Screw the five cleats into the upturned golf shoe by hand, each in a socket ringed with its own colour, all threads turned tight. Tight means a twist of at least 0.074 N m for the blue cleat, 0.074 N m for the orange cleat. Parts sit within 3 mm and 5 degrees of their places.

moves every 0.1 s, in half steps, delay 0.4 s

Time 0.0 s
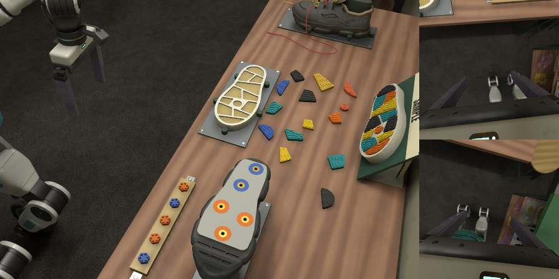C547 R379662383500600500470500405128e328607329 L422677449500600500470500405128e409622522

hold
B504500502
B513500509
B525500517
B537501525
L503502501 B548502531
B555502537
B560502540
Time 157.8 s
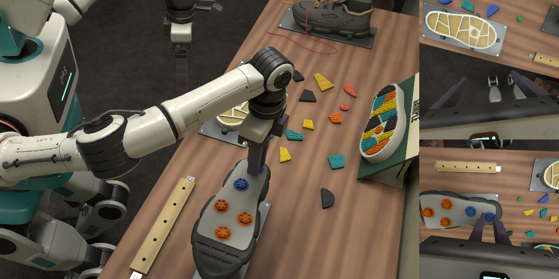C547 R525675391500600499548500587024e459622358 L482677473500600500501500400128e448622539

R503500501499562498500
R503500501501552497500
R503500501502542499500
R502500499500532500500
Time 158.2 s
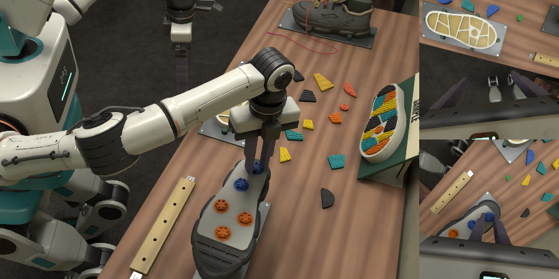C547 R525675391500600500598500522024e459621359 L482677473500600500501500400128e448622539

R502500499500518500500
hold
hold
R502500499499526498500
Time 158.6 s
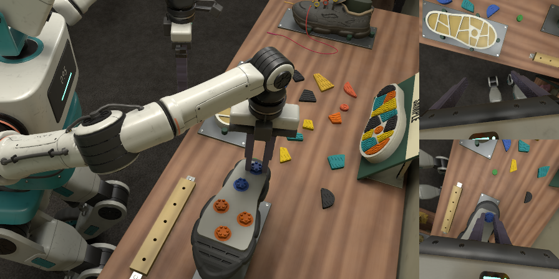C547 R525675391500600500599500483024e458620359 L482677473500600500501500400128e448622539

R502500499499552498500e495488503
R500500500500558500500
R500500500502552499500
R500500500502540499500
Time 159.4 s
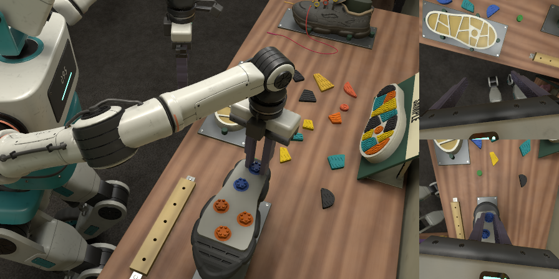C547 R525675391501600500581499442024e457618360 L482677473500600500501500400128e448622539

R500500500500500500513
hold
hold
hold
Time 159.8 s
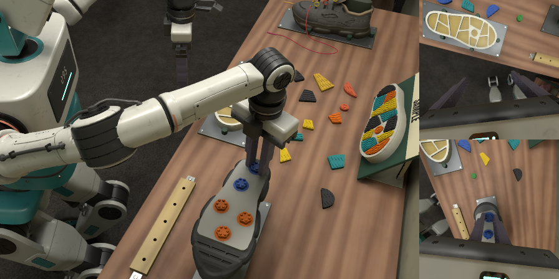C547 R525675391501600500572500431023e457618360 L482677473500600500501500400128e448622539

R500496500
R500476500
R497454502
R482430509
R463420516500500500534
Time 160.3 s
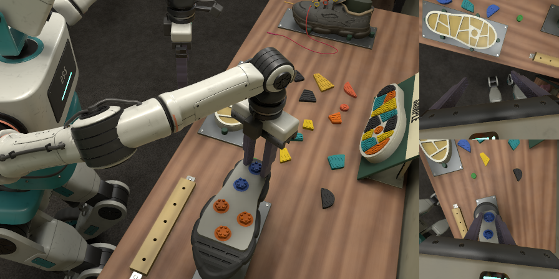C547 R525675391501600500572500431036e457618360 L482677473500600500501500400128e448622539

R436444525
R417476532
R424492530e456458471
R444498523e456452497
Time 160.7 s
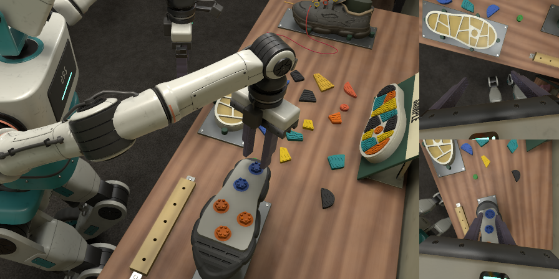C547 R524666392501600500572500431036e456614362 L482677473500600500501500400128e448622539

R469500514e473468505
hold
hold
hold
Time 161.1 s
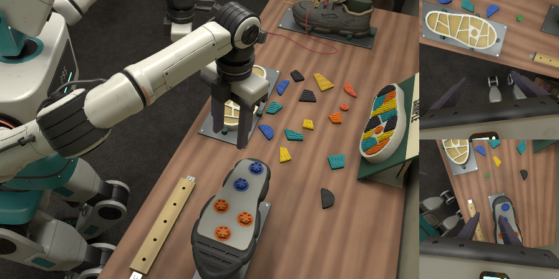C547 R508658398501600500572499431066e447605356 L482677473500600500501500400128e448622539

hold
hold
hold
hold
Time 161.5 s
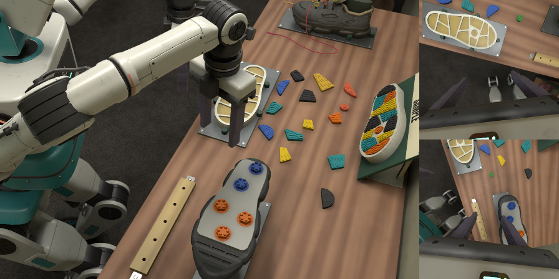C547 R504658400501600500572499430070e443601357 L482677473500600500501500400128e448622539

hold
hold
hold
hold
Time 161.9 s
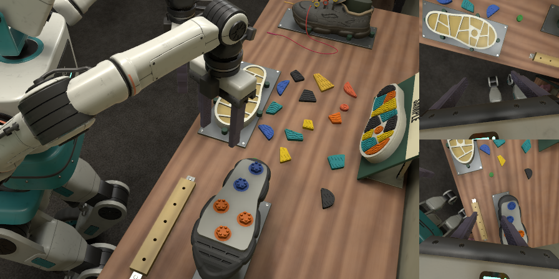C547 R504658400501600500572500430070e444601357 L482677473500600500501500400128e448622539

hold
hold
hold
hold
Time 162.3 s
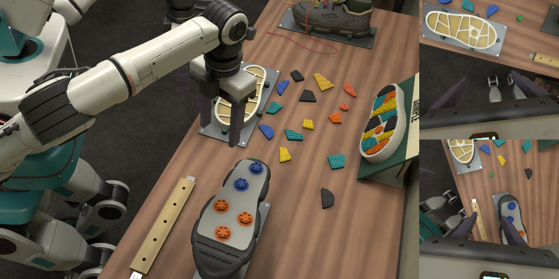C547 R504658400501600500572500430070e444601357 L482677473500600500501500400128e448622539

done
